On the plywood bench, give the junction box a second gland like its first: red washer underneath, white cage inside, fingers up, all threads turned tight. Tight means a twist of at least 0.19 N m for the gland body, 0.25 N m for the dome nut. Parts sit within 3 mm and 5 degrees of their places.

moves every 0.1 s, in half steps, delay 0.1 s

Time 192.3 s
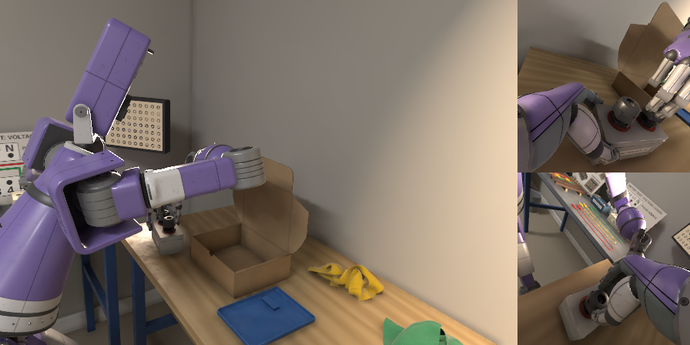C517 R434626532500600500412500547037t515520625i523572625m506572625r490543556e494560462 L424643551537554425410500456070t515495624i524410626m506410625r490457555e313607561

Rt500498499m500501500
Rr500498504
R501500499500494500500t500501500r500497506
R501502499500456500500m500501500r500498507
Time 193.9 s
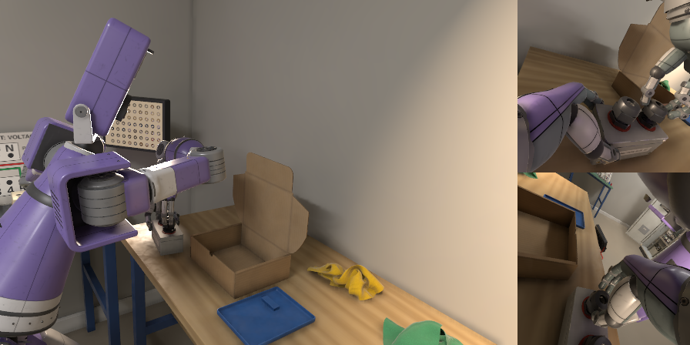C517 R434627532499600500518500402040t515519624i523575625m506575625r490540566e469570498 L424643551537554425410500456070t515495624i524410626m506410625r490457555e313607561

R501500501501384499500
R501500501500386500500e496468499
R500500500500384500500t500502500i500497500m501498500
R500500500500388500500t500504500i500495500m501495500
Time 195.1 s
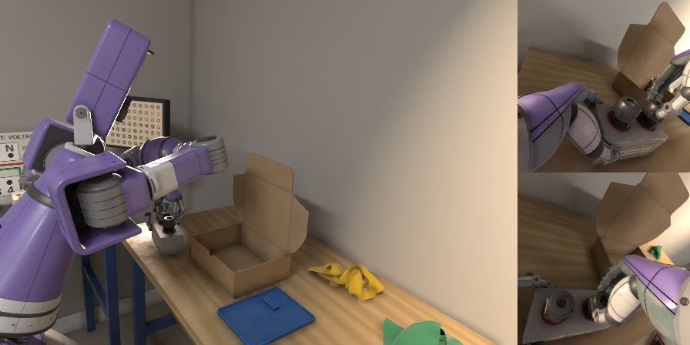C517 R434627532500600501599500484030t515524624i524568625m506569625r490540563e470562496 L424643551537554425410500456070t515495624i524410626m506410625r490457555e312607561

R500500500500612500500t502520495r500500497e479506516
R500500500500612500500r500500497
R499500499500616500500r500501497
R500502500500614500500e514518491
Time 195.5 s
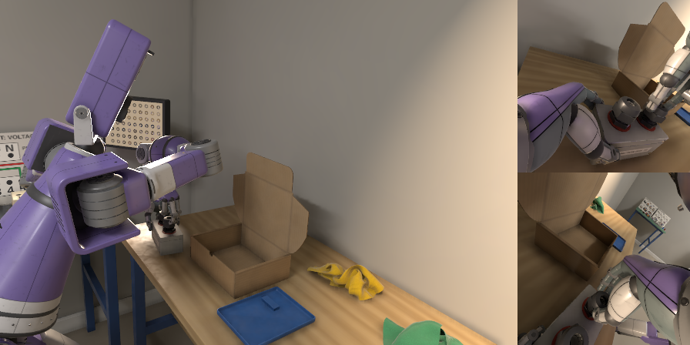C517 R434627532500600500556500417030t515524624i524568625m506569625r490540560e466566500 L424643551537554425410500456070t515495624i524410626m506410625r490457555e312607561

R500502500501614501500i498490497r500501498 Lt504468497i498515500m500516497
R500500500501616501500
R500502500500612500500r500501498
R499502501500616500500
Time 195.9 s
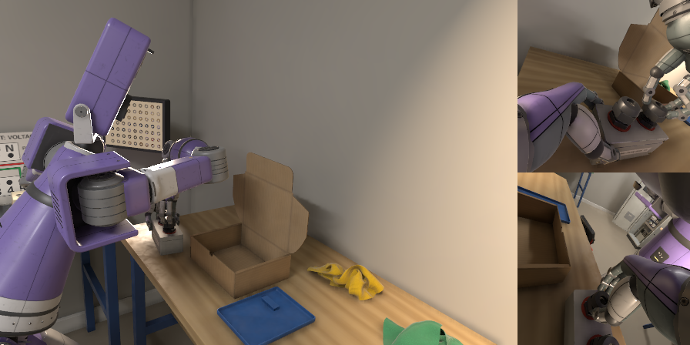C517 R434627532500600500478500403030t516524624i524568625m506569625r490542557e470569496 L424643552537554425410500456070t515496624i523411626m506411625r490457555e313607561

R499500501500614500500
R500500500501614501500
R500502500503614500500e564490420
R500502500501612499500
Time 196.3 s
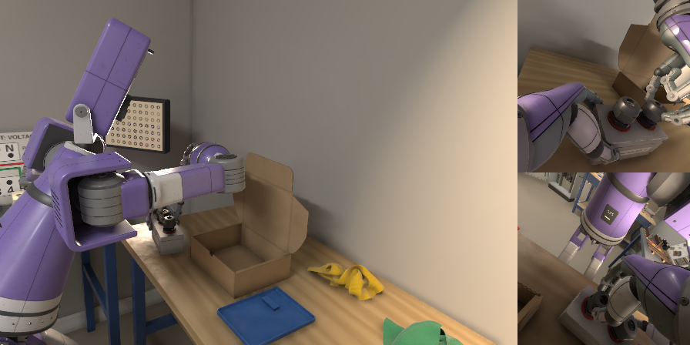C517 R434627532500600500414500449030t516524624i524568625m506569625r490542556e483571484 L424643552537554425410500456070t515496624i523410626m506411625r490457555e313607561

R501500501500616500500
R501502501500614500500t499520494r500501500
R501502501501608501500e521428432
R500500500501586501500 L500500497
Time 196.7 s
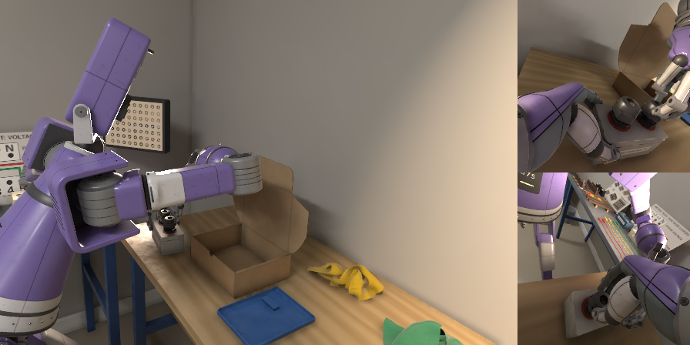C517 R434627532500600499404500529030t516524624i524567625m506569624r490543556e493566467 L424643552538554425410501456070t516495625i523410626m506410625r490457555e312607561

R500500500500558500500
R499500501500544500500
R499502501501542499500 Lt501468496
R499502501500538500500t501514497i499494499m500494498e440388522
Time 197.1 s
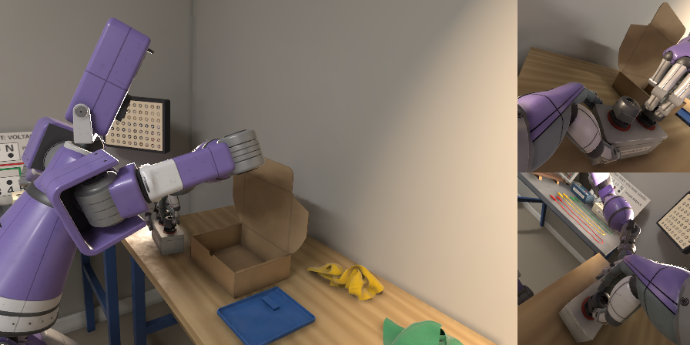C517 R434627532499600500425500566030t515523624i523567625m506569625r490543556e492551461 L424643552538554425410501456070t516495625i523410626m506411625r490457555e312607561

R499500501500528500500t500503500i500499500m500499500
R503500503499518499500t500499500i500501500m500501500
Rt500499500i500501500m500501500
R503500500500502500500t500499500i500502500m500502500
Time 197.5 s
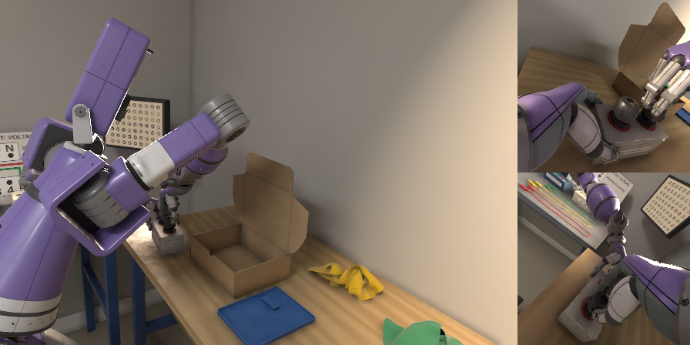C517 R434627532500600500438500578033t515521624i524569625m507570625r490543556e482533465 L424643551538554425410500456070t515495625i523410626m506410625r490457555e312607561

Rt500498500i500502500m500503500
R500500500i500503500
R499502501500490500500i500502500e515518495
R499502501500460500500i500503500r500498504e559590485
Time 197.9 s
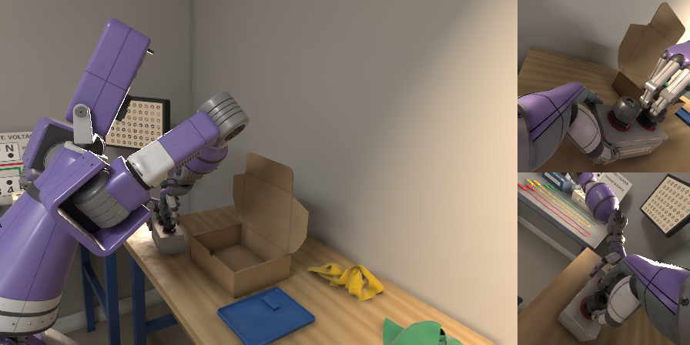C517 R434627532500600500438500578038t515520624i524572625m507573625r490543556e481532465 L424643551537554425410500456070t515495625i523410626m506410625r490457555e313607561

R500500500500430500500m500501500r500499505
R506500500500412500500r500499505
R503500500500396500500r500499505
R499500499500386500500r500499504
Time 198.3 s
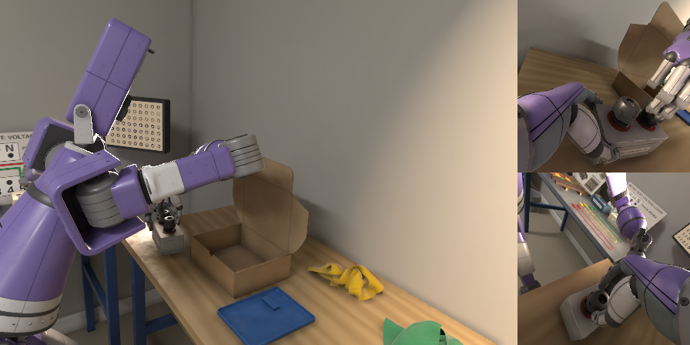C517 R434627532500600500408500538040t515519624i524574625m507574625r490542561e492554464 L424643551537554425410500456070t515495625i523410626m506410625r490457555e312607561

R497500500500386500500r500499503
R500500500500384500500
R500502500499384499500r500500501
R499502499500384497500r500500501
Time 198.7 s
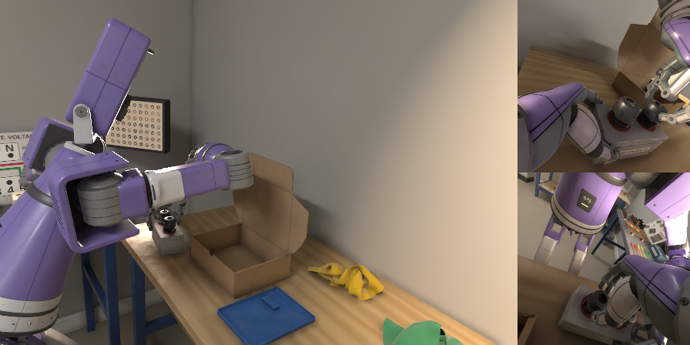C517 R434627532499600500409499460040t515519624i524574625m507574625r490540565e487567478 L424643551537554425410500456070t515495625i523410626m506410625r490457555e313607561

R497500500500382497500e433518578
R500502500500384497500e439524563
R501502501500384497500
R501500501501384496500
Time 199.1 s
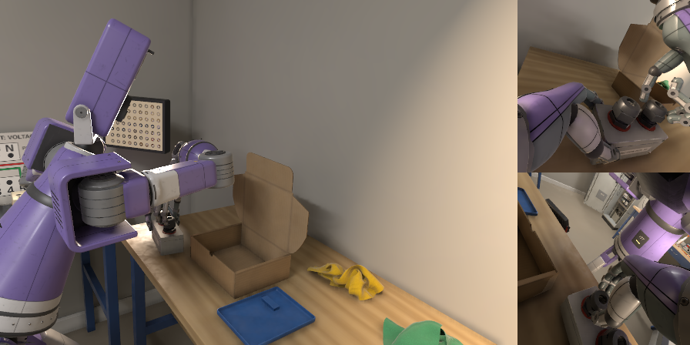C517 R434627531498600500468499405040t515519624i524574625m507574625r490540566e475571493 L424643551537554425410500456070t515495625i523410626m506410625r490457555e313607561

R500500500501384496500
R500500500501384496500e469472520
R501500501501382499500
R500500500501384499500e489462503
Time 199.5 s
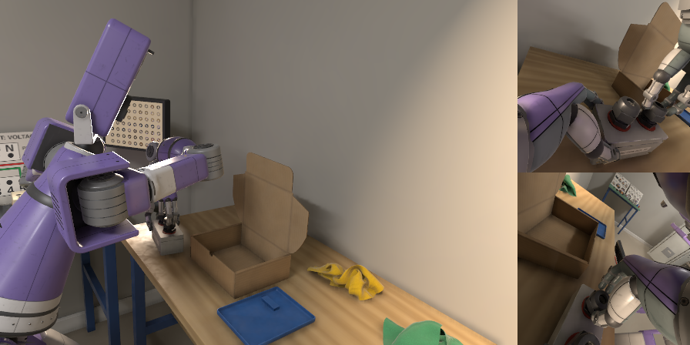C517 R434627532500600500548500412040t515519624i524574625m507574625r490540566e467568499 L424643551537554425410500456070t515495625i523410626m506410625r490457555e313607561

R500500500500388500500
R500500500500388500500t500505500i500495500m500496500
R500500500500384500500e531484474
R500500500500410500500t500505500i500495500m500496500e531504477
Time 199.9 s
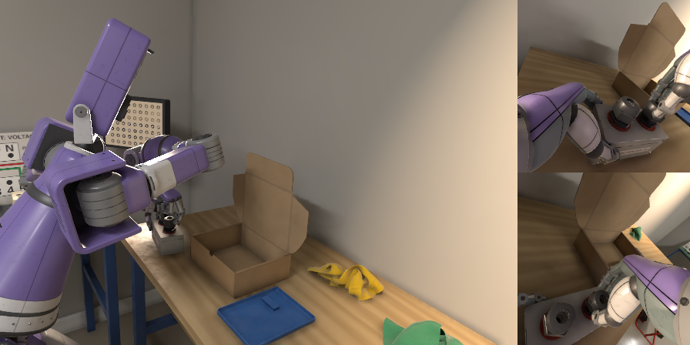C517 R434627532500600500597500475035t515521624i524571625m507572625r490540566e467562498 L424643551537554425410500456070t515495625i523410626m506410625r490457555e313607561

R500500500500454500500t500499500i500495500m500496500
Rt500503499i500498499m500499500
Rt500512498i499495499m500496499r500500498
R500502500500526500500t501521495i499492498m499493498r500500497
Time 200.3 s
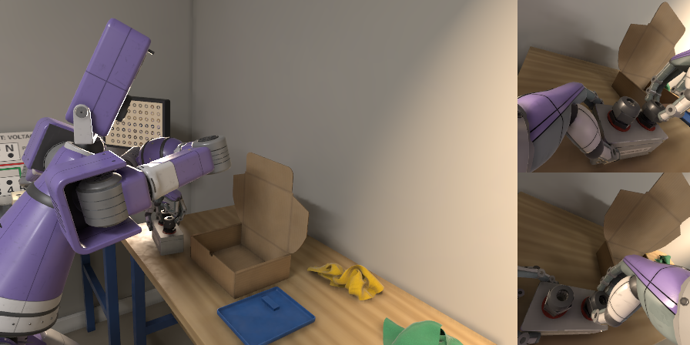C517 R434627532500600500600500506033t516522624i524569625m506570625r490540566e471562495 L424643551537554425410500456070t515495625i523410626m506410625r490457555e313607561

R500502500500568500500t501522494i498490497m499491497r500500497
R500502500500602500500t501522494i498489498m499489497r500500497e469516526
R500502500500616500500t502522494i499490498r500500497e471506522
R500502500500616500500r500500497
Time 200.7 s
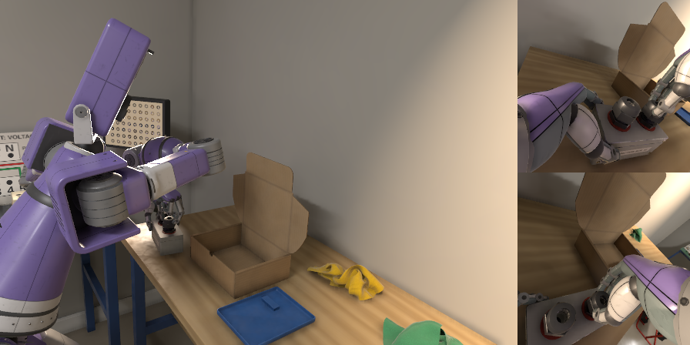C517 R434627532500600500590500457030t515524624i524568625m506570625r490540562e467564498 L424643551537554425410500456070t515495625i523410626m506410625r490457555e313607561

R501502499499616501500r500500497
R500502500501616501500e511518494
R500502500501614501500m500488496r500501497
R499502499501616501500
